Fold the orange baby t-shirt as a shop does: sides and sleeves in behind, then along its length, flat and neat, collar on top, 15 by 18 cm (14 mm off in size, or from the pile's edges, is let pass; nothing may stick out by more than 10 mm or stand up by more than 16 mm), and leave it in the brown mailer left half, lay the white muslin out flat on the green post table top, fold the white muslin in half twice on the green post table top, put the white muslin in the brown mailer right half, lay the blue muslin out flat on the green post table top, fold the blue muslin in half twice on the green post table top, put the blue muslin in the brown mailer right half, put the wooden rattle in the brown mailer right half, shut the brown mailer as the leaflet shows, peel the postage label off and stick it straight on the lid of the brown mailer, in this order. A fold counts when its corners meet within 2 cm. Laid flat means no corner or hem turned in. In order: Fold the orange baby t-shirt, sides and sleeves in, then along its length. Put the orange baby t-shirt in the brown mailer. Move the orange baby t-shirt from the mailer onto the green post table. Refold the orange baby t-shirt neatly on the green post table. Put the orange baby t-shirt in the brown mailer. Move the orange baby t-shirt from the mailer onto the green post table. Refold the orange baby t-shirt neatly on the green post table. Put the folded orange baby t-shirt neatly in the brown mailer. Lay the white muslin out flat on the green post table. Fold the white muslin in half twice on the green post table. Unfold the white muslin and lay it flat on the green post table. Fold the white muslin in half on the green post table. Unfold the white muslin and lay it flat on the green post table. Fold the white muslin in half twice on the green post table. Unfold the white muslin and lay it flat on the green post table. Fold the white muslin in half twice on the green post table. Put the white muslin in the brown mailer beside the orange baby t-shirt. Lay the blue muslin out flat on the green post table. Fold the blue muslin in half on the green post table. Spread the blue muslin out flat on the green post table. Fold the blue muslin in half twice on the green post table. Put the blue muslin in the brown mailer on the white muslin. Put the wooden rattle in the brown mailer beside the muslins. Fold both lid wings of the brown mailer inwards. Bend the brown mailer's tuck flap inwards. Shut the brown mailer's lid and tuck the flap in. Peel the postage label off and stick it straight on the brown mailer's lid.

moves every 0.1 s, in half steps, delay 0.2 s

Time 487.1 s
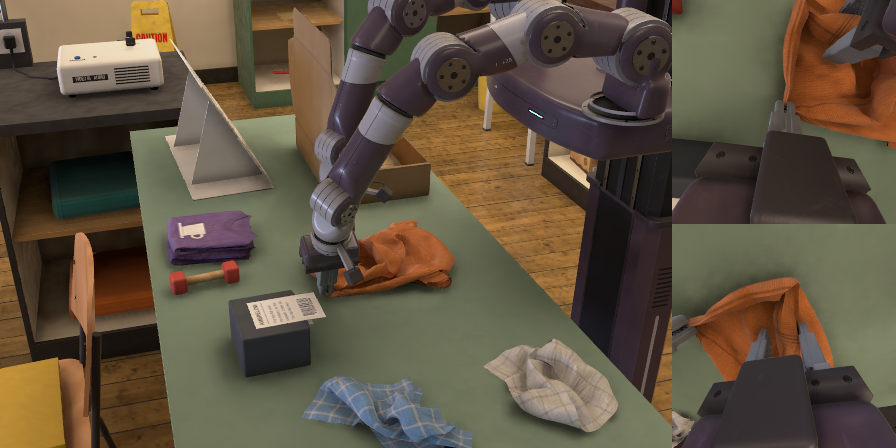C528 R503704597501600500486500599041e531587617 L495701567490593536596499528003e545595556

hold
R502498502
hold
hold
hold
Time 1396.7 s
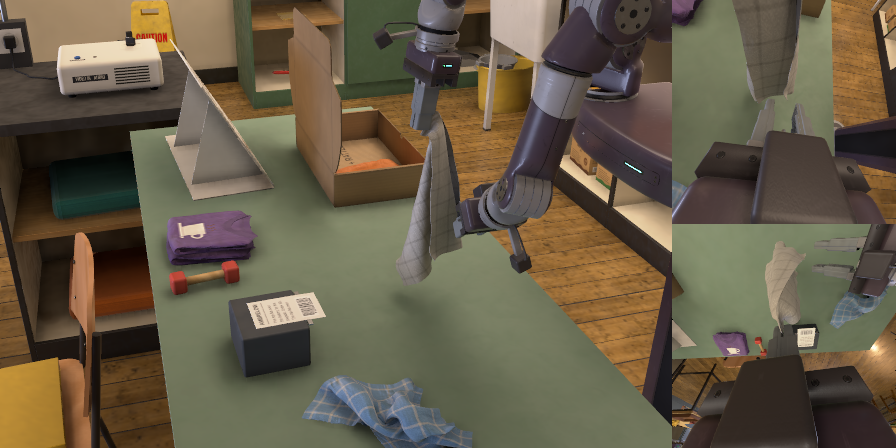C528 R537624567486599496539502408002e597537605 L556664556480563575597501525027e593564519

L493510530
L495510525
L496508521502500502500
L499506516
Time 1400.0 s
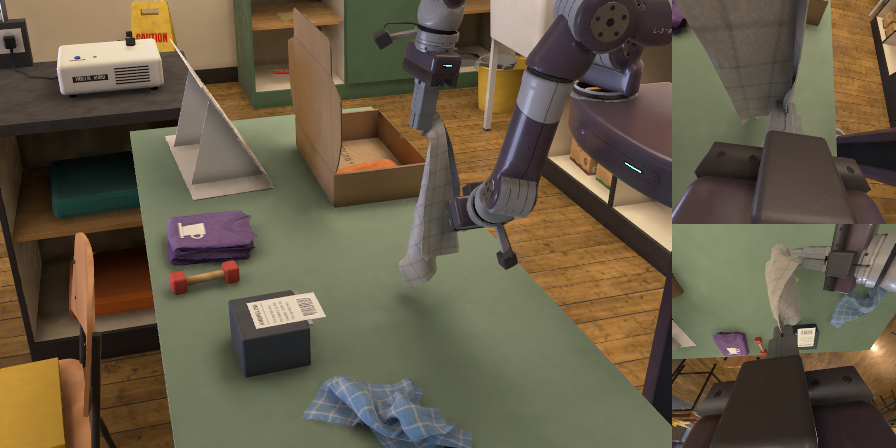C528 R537624567486599496539502408002e597537605 L554668565480562576597501525005e590568525

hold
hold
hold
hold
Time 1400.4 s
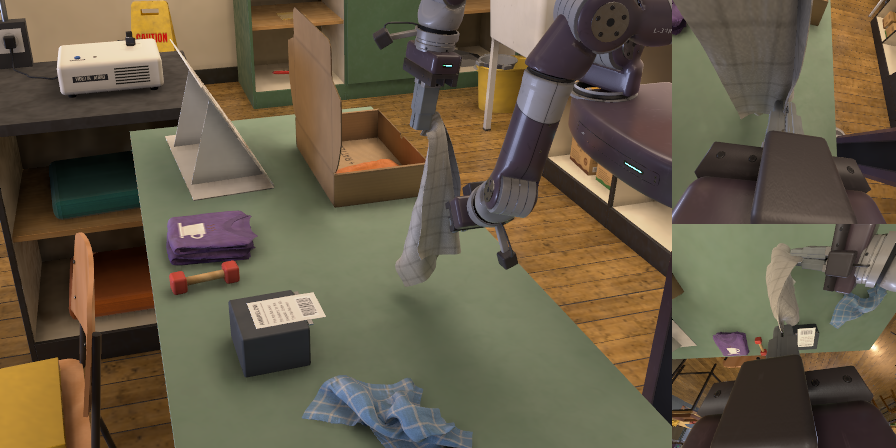C528 R537624568486599496539502408002e597537605 L554668565480562576597501525005e590568525

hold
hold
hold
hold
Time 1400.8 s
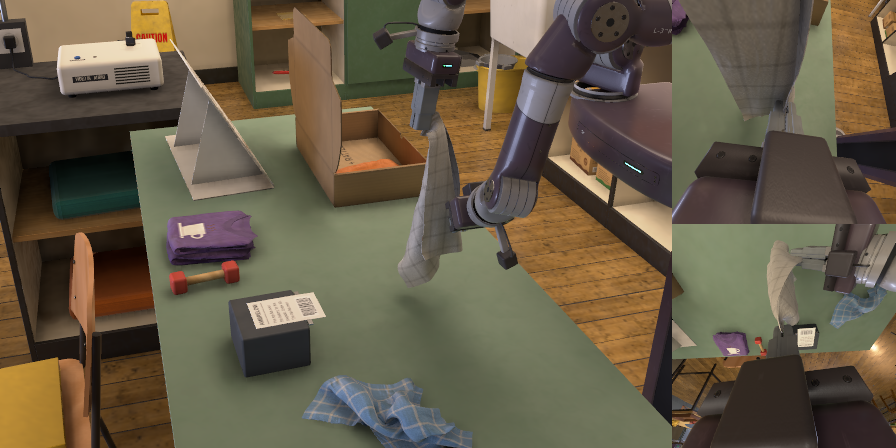C528 R537624568486599496539502408002e597537605 L554668565480562576597501525005e590568525

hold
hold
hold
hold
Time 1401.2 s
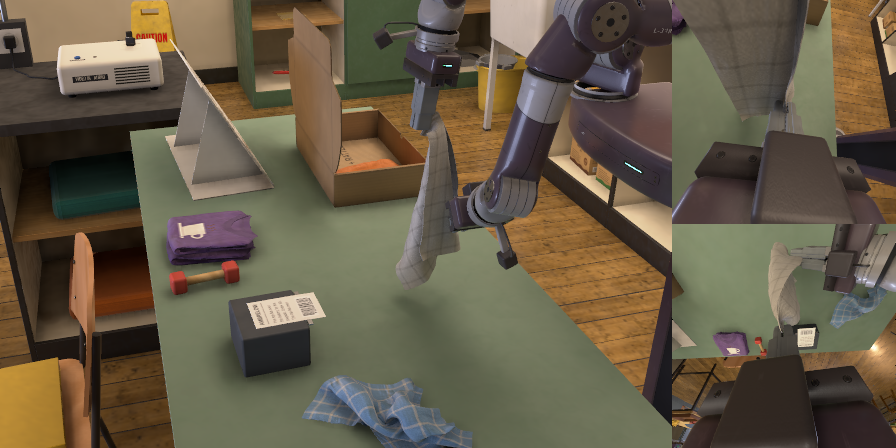C528 R537624567486599496539502408002e597537605 L554668565480562576597501525005e590568525

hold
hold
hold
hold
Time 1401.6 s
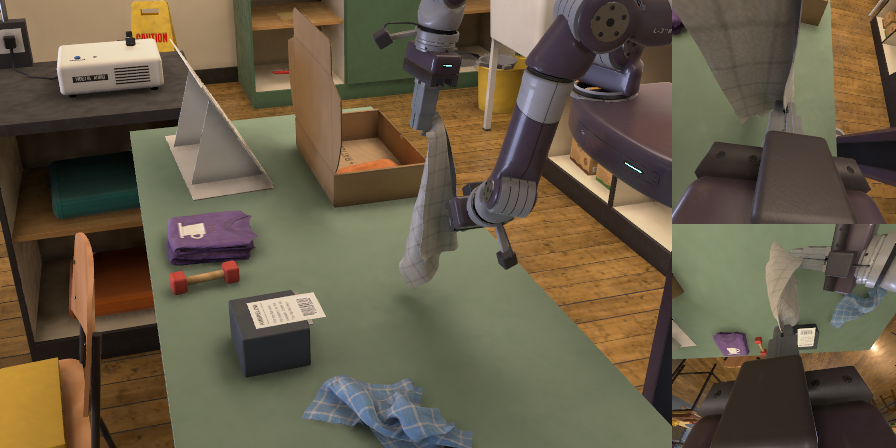C528 R537624568486599496539502408002e597537605 L554668565480562576597501525005e590568525

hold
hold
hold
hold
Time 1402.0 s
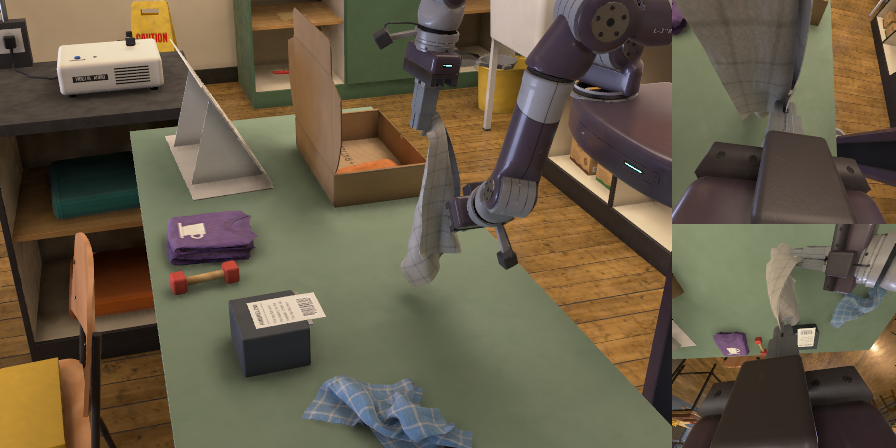C528 R537624568486599496539502408002e597537605 L554668565480562576597501525005e590568525

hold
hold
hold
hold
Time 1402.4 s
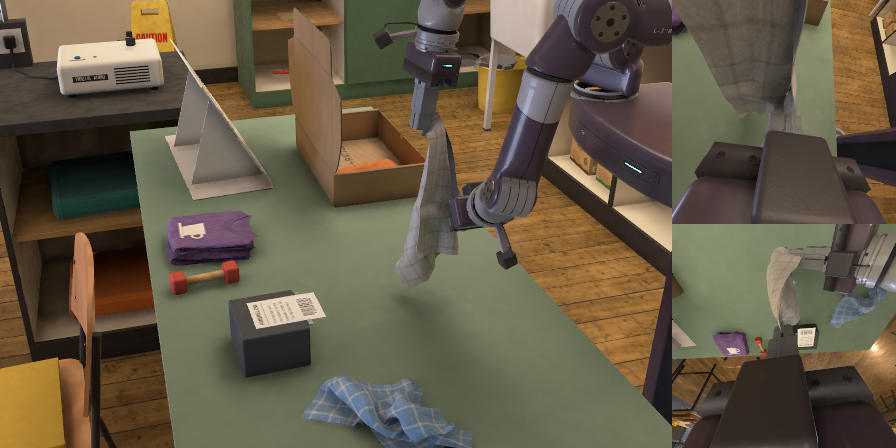C528 R537624568486599496539502408002e597537605 L554668565480561576597501525005e590568525

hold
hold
R505498503500504500500 L504496497498500500500
R505500507500510498500 L505494493496500499500
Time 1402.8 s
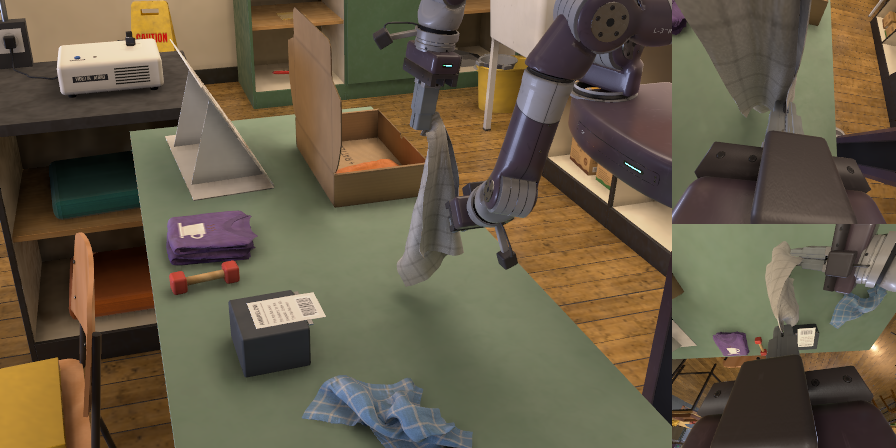C528 R537624568486599496539502408002e597537605 L554668565480562576597501525005e590568525

R508500509500516498500 L504492489491500498500
R508500511498520498500 L506492487489500498500
R508500513498524498500 L508488486489500498500
R508500513497526496500 L507488484489500498500
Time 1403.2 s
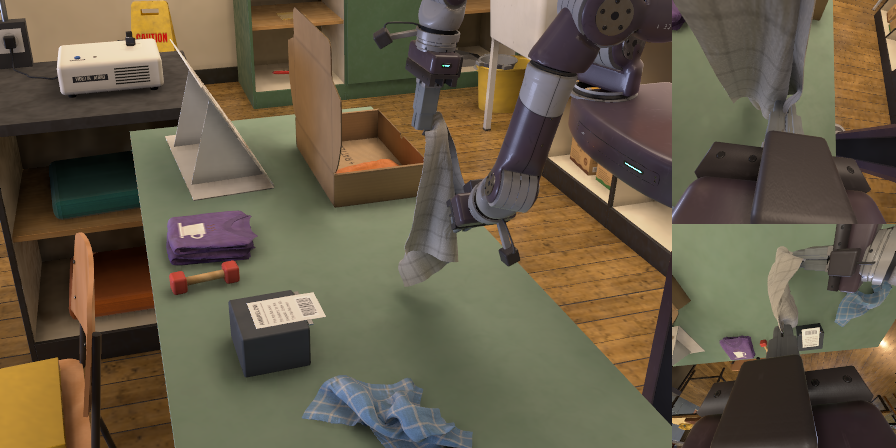C528 R538625569487599497529501404002e597537605 L555666563480566573597501525005e591565525

R510500512499526496500 L507488482489500496500
R511500514499526496500 L507488482489500496500
R509500515498526498500 L505488483487500498500
R509500515498526498500 L507486484487500498500
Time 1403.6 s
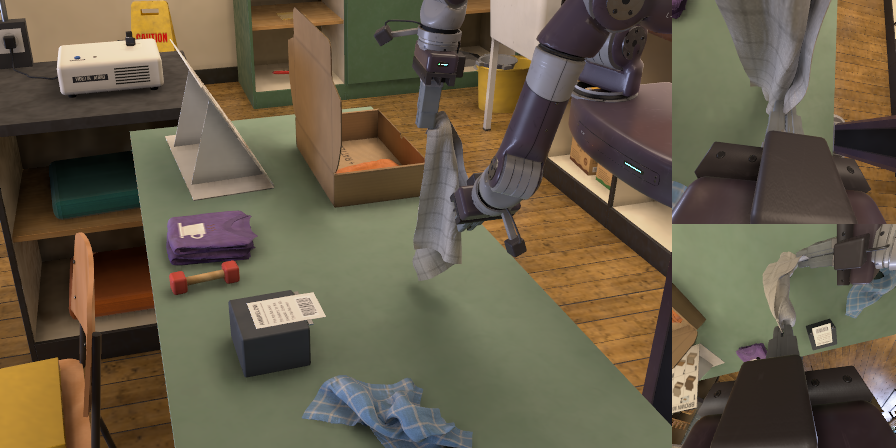C528 R539625572489599498509499400002e598537606 L556664559482572567597501525005e594560525

R513500514497526496500 L509486484489500496500
R513502516497526496500 L510486486489500496500
R511502516499526496500 L510484486485500497500
R512500518500526498500 L510482486483500495500
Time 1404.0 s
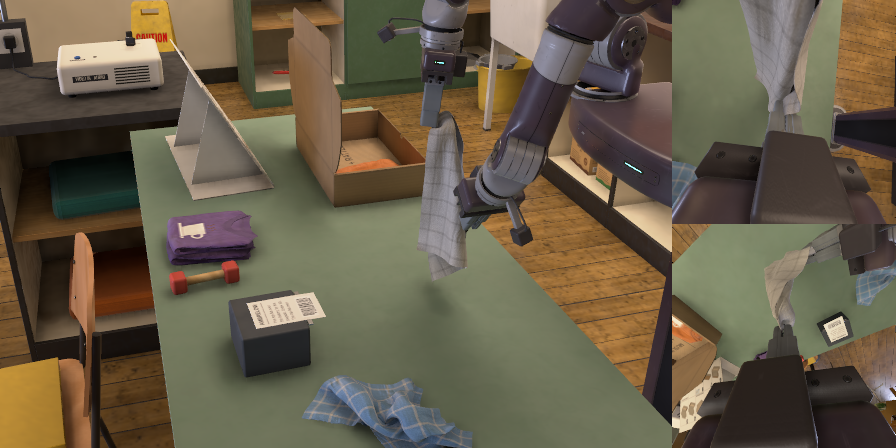C528 R541626575491600497488496401002e599536608 L557661555483578560597501526005e597555525

R514502518500526498500 L511482484483500495500
R516502519499528496500 L513480483483502495500
R516502519500528498500 L513478483480502494500
R516502519500526498500 L515478485480500494500
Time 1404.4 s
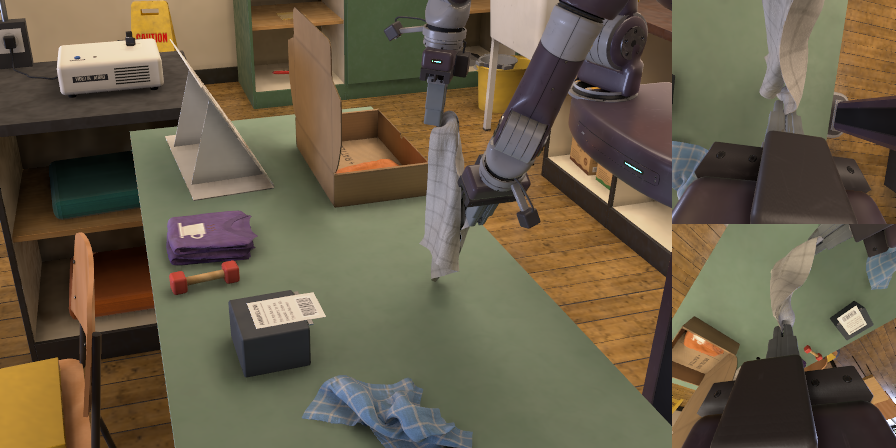C528 R544626579493600498468496405002e600535610 L559657551486586550597502525005e602548528

R516502521499526496500 L516476487481500495500
R516502521500526498500 L516476487481500495500
R518502521500526498500 L518476486482500493500
R518502521499526496500 L518476488482500493500
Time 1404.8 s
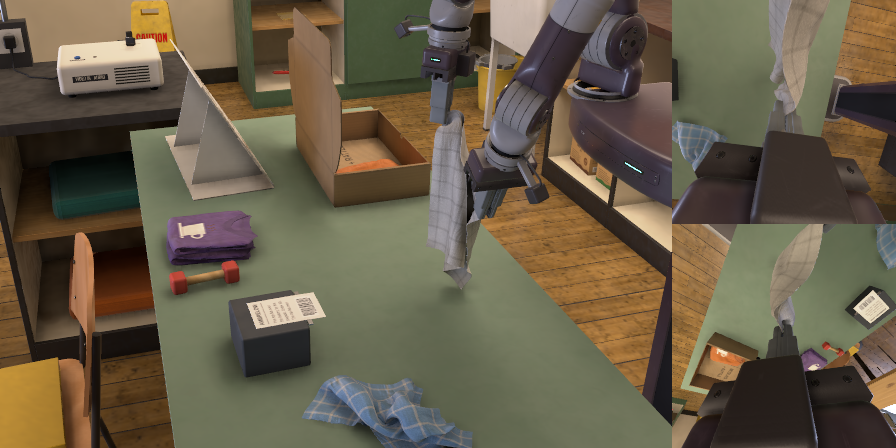C528 R547627583494600499449496414002e602534612 L562652548489592537597502526005e607542531

R518502519500526498500 L517476491481500495500
R519504517500526498500 L517474493481500495500
R519502517500526498500 L517474495480500494500
R519504517500526498500 L517474495482502493500
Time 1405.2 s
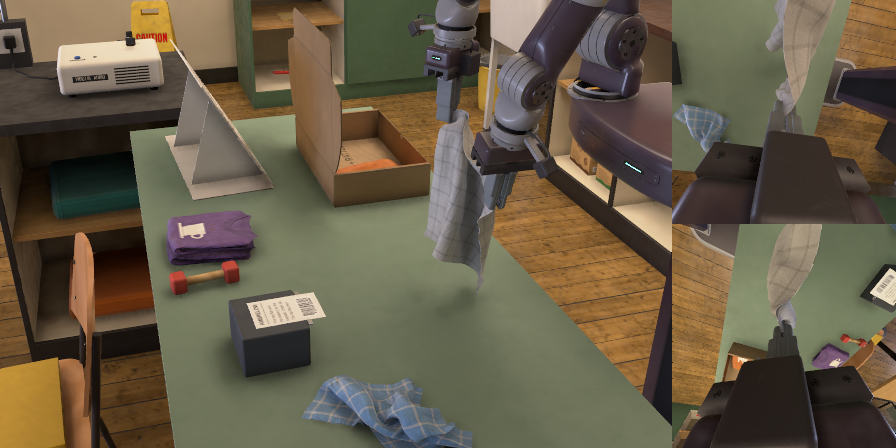C528 R551628587496600499433497426002e605533614 L566647545492597523597502526005e613537534

R519504517500526498500 L519476494482502493500
R521504516502528498500 L520474496483500495500
R523504516502528498500 L520472496483500495500
R523504514500526498500 L520472496481500495500
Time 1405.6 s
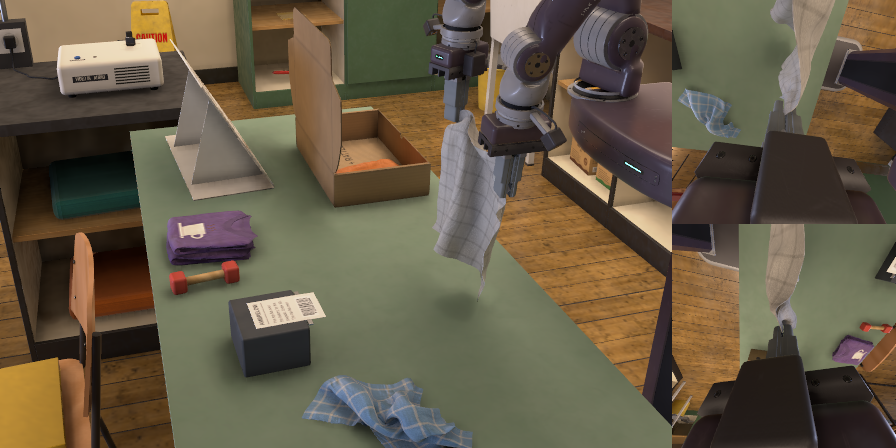C528 R555630591497600500419498442002e607532616 L570641544496599510597501525005e618533537

R523506514500526498500 L522474498480500494500
R521506514500526498500 L520474498482500493500
R521504514502524498500 L518476497485500495500
R518504511502522498500 L518478497487500494500
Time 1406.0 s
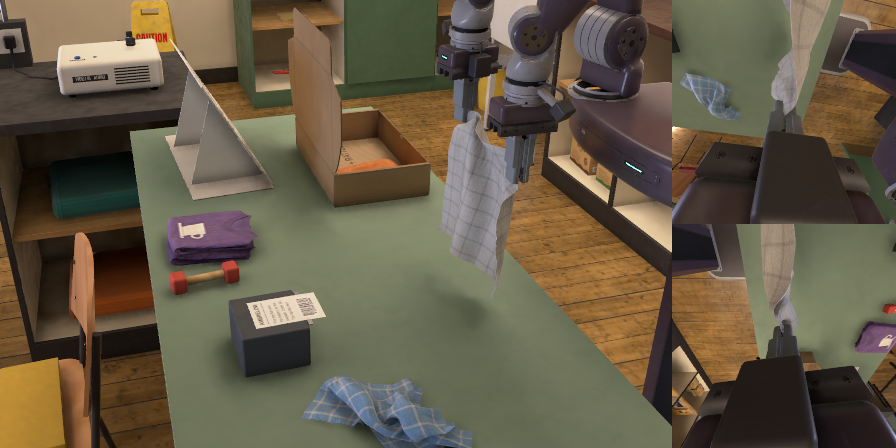C528 R559631594499600500408499460002e610531617 L574636543500600496597501525005e623530540

R516502509500516500500 L514480497489500496500
R512500508500512500500 L510486498491500498500
L506492501
R502500500500502500500 L504498499498500500500
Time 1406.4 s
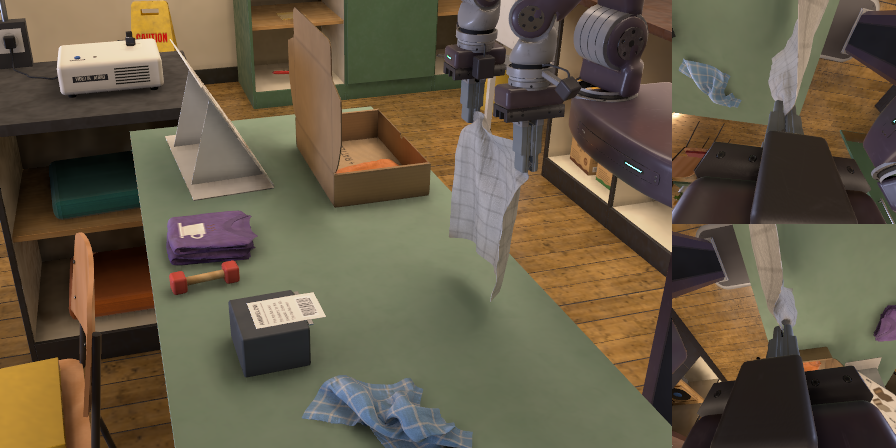C528 R562632596499600500404499472002e612531619 L576632543502599487597501525005e625529541

L502500500
R502498500
hold
hold
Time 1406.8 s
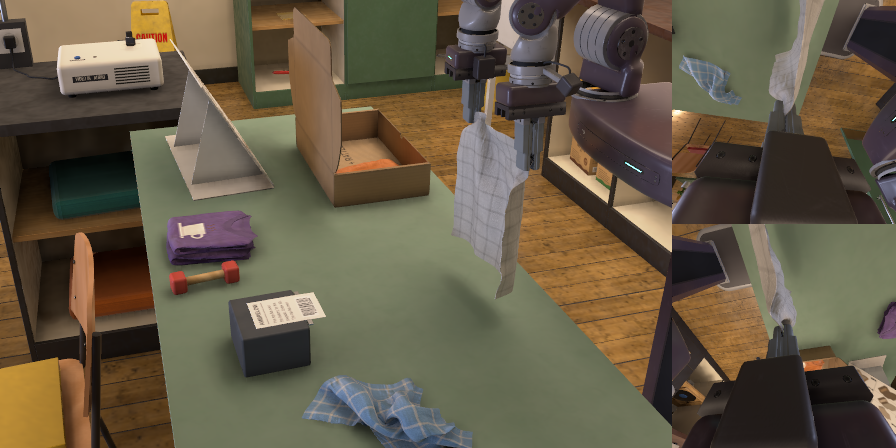C528 R562632596499600500404499473002e612531619 L576632543502599486597501525005e626529541

L504498499
hold
hold
hold
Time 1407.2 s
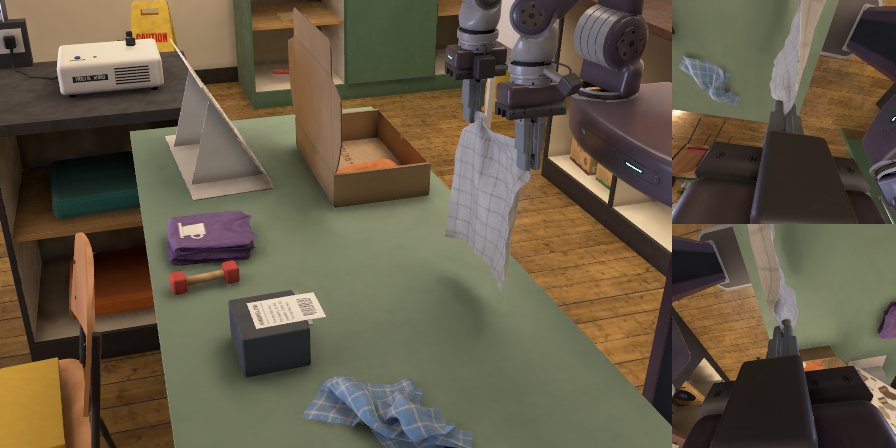C528 R563632596499600500404499473002e612531619 L577631543502599486597501525005e626529541

hold
hold
hold
hold
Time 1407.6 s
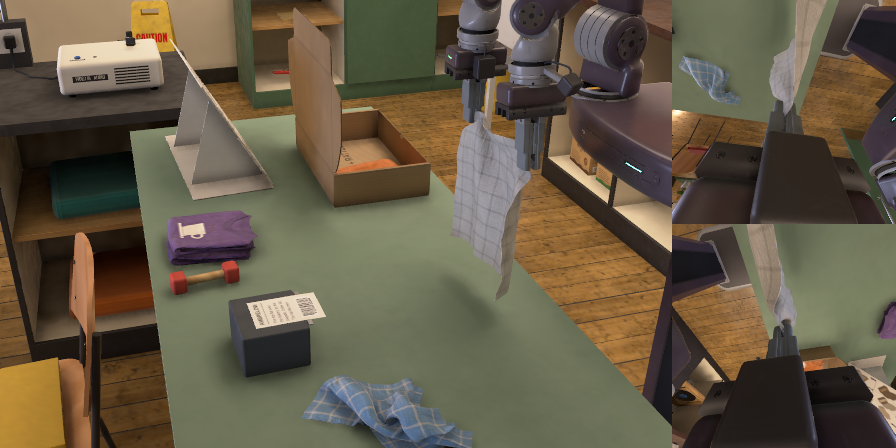C528 R563632596499600500404499473002e612531619 L577631543502599486597501525005e626529541

hold
hold
hold
R504498499
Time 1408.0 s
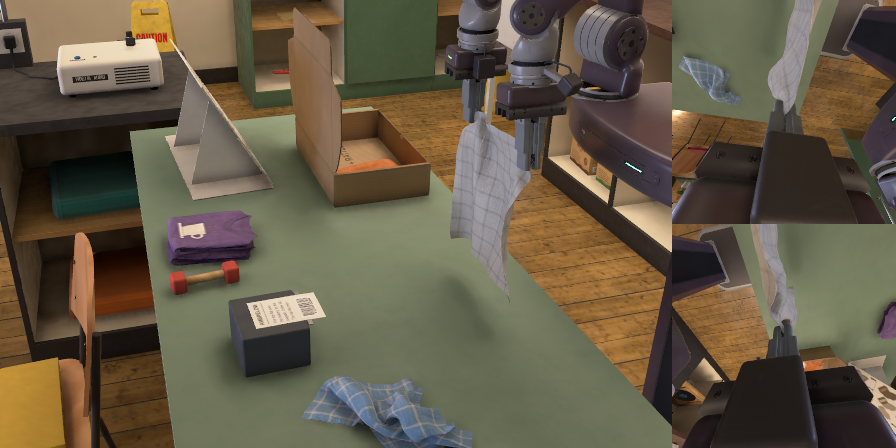C528 R563632596499600500404499473002e612531619 L577632543502599486597502525005e626529541

hold
hold
hold
hold
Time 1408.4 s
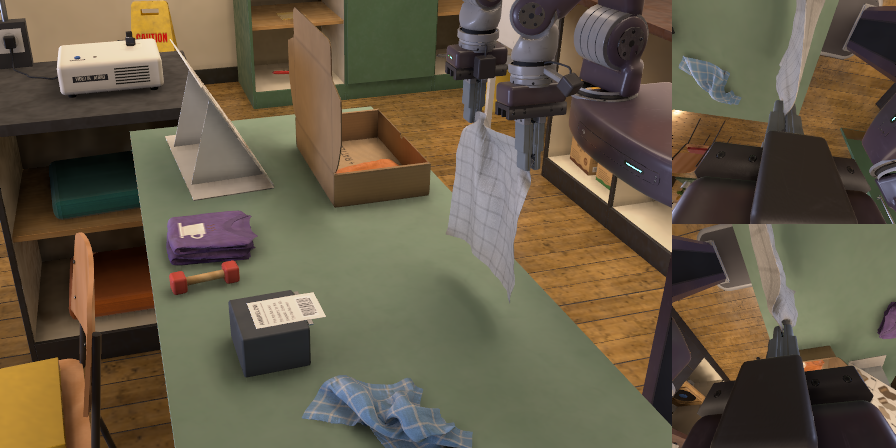C528 R563632596499600500404499473002e612531619 L577631543502599486597501525005e626529541

hold
hold
hold
hold
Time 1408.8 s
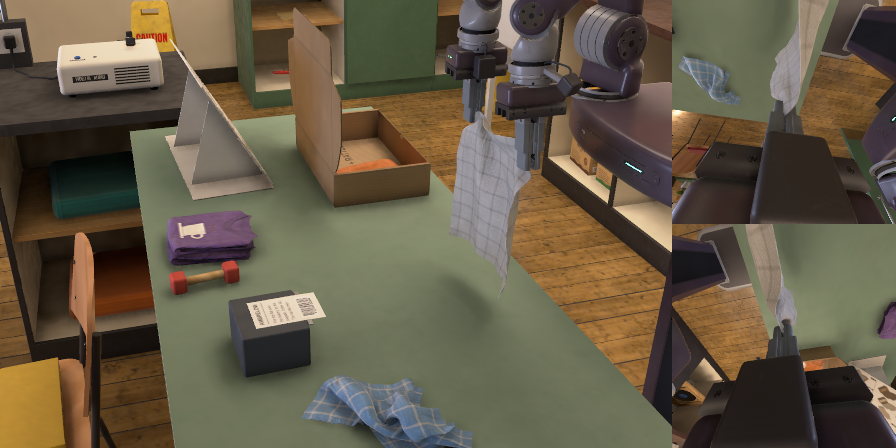C528 R563632596499600500404499473002e612531619 L577631543502599486597501525005e626529541

hold
hold
hold
hold
